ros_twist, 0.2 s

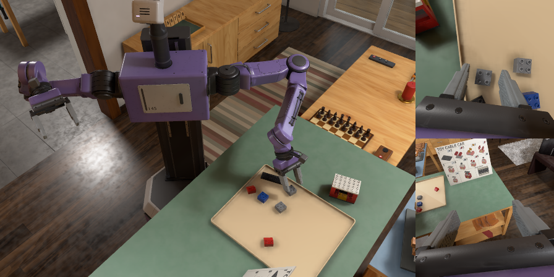R 410 -296 1198, 73 48 -48, 58 -81 7, 94. L 401 483 838, 42 26 -87, 52 -85 0, 53. Camera 1225 213 2033, -67 -4 -74, 0 100 -5

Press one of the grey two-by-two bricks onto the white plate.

right_twist: {linear: {x: 0.000, y: 0.000, z: 0.000}, angular: {x: 0.00, y: 0.00, z: 0.00}}
right_gripper: {position: 0.094}
left_twist: {linear: {x: 0.005, y: 0.001, z: -0.066}, angular: {x: 0.00, y: 0.00, z: 0.00}}
left_gripper: {position: 0.053}
